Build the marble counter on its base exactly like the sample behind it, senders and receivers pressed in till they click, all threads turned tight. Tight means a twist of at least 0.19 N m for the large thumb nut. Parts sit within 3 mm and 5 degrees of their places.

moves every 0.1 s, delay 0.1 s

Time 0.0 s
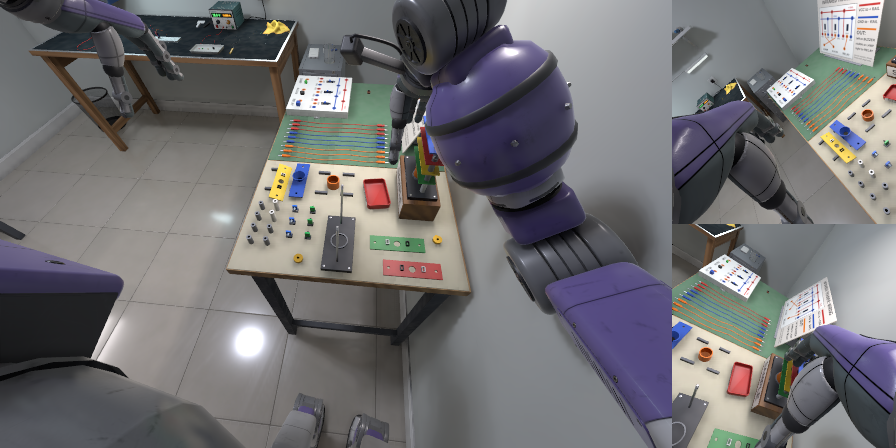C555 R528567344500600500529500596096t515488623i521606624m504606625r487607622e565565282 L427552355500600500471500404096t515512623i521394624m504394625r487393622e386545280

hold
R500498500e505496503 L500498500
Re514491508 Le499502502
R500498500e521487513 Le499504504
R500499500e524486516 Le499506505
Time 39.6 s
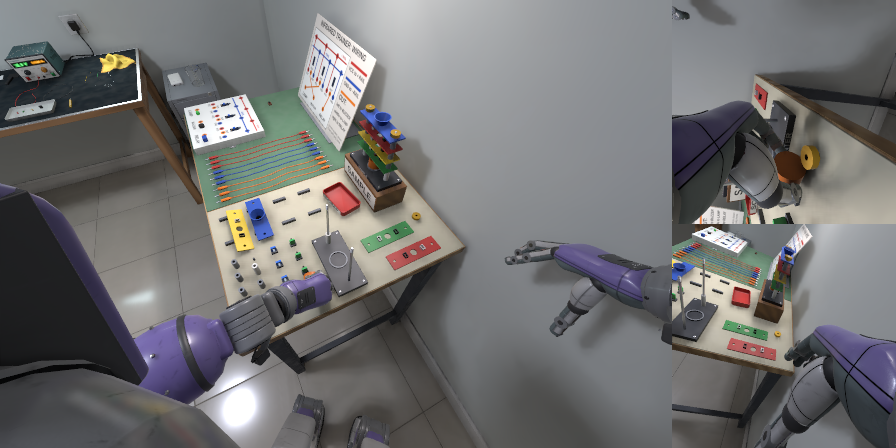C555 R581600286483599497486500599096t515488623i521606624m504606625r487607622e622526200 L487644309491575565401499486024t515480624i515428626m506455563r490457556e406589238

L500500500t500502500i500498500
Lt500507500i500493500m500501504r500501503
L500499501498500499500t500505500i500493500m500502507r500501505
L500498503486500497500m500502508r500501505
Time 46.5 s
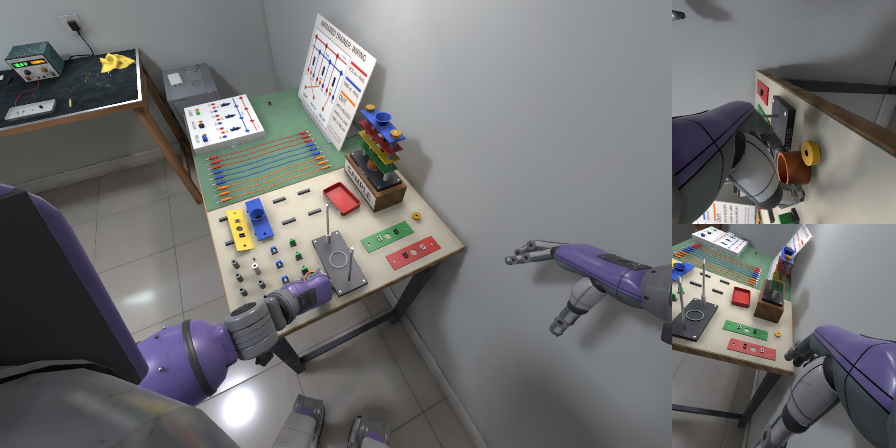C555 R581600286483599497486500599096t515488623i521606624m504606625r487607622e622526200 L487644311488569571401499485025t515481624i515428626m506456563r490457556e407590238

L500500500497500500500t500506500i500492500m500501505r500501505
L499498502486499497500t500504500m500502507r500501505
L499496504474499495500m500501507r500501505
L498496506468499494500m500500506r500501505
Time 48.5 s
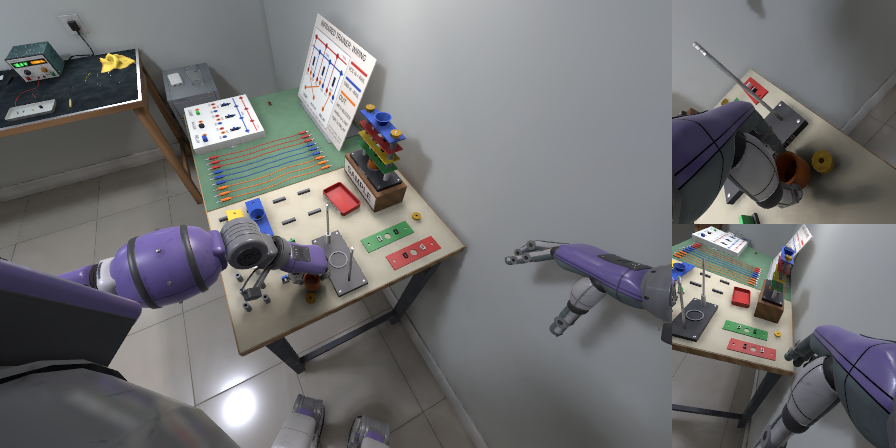C555 R581600286483599497486500599096t515488623i521606624m504606625r487607622e622526200 L486643312498600506402500482023t515481624i515429625m506457574r490460566e400577272

Lt501485497i502514497
L500498500m500500497r500500497
L500487500t501485497m500500497r500500497
L500476502500498499500i501514497m500500497
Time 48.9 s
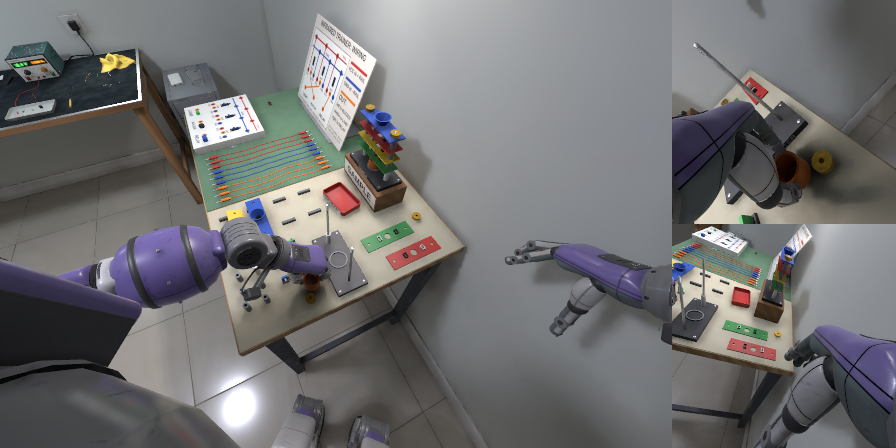C555 R581600286483599497486500599096t515488623i521606624m504606625r487607622e622526200 L486643312498600506402500482021t515479624i515430625m506456571r490460562e400577272

L500474509500491499500m500500497r500500497
L503480516500484500500
L516488523500483500500m500500497r500499497
L529495528500486500500
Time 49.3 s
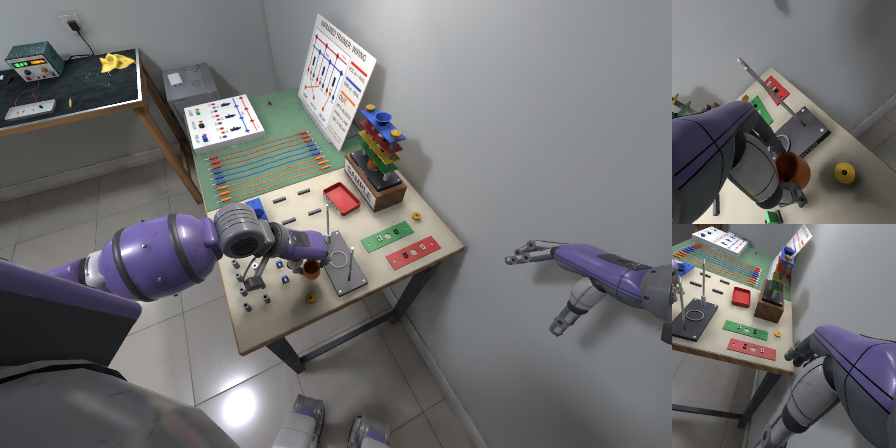C555 R581600286483599497486500599096t515488623i521606624m504606625r487607622e622526200 L489633318498600506406500465021t515479624i515430625m507456567r490460559e402578273

L535502525m500500497r500499498
L535507519500497500500
L523512511
L511514505m500499499r500498499
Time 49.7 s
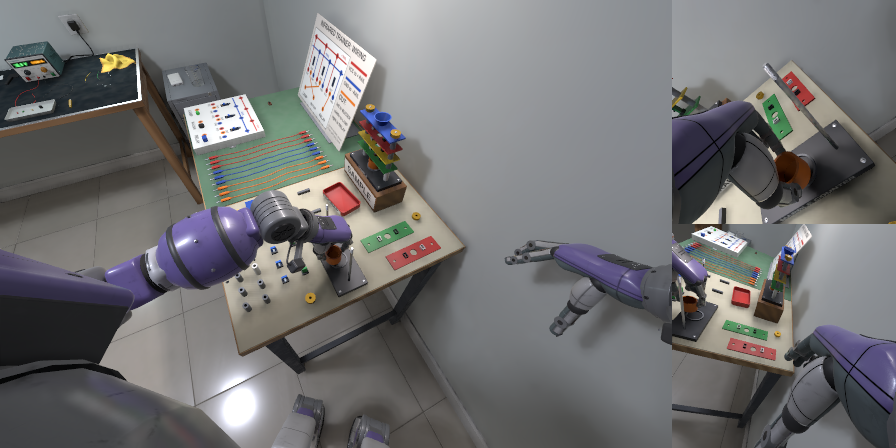C555 R581600286483599497486500599096t515488623i521606624m504606625r487607622e621526200 L502635326498600505409500459021t515479624i514430625m507456564r490459557e416587278

L503510501
hold
L500500500501500500500
hold
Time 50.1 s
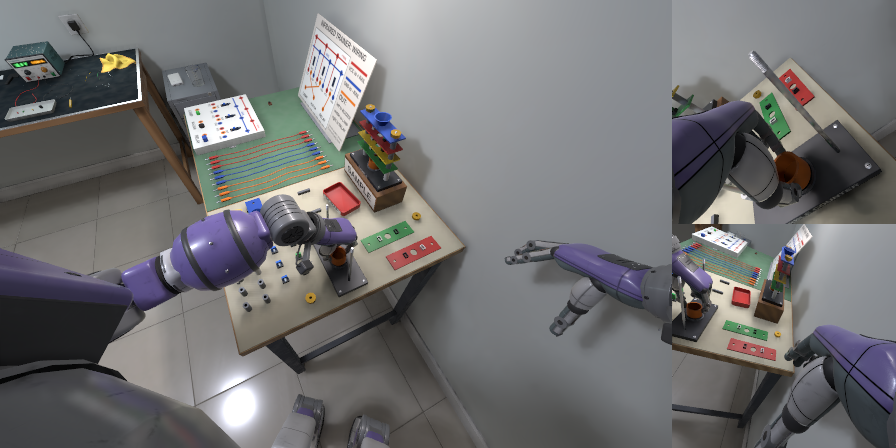C555 R581600286483599497486500599096t515488623i521606624m504606625r487607622e622526200 L503638326498600506409500459021t515479624i514430625m507455563r490457556e417588277

hold
L499500500501500501500
L500501498505500503500
L502502497509500504500
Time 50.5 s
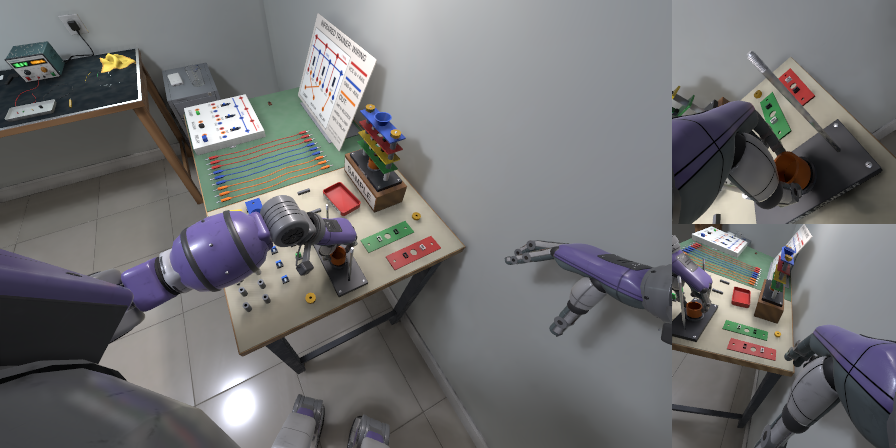C555 R581600286483599497486500599096t515488623i521606624m504606625r487607622e622526200 L502638326496599509409500459021t515479624i514430625m507455563r490457556e417588277

L502502497507500503500
L501502499
L500502499501500501500
hold
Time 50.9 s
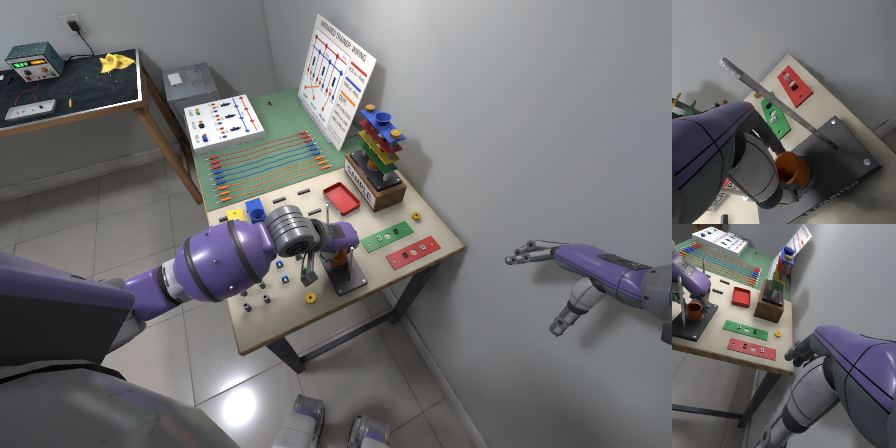C555 R581600286483599497486500599096t515488623i521606624m504606625r487607622e622526200 L503639325493599516409500459021t515479624i514430625m507455563r490457556e418589275

L500502499499500500500
L500502500498500499500
L499503502495500498500
L498504503493500497500
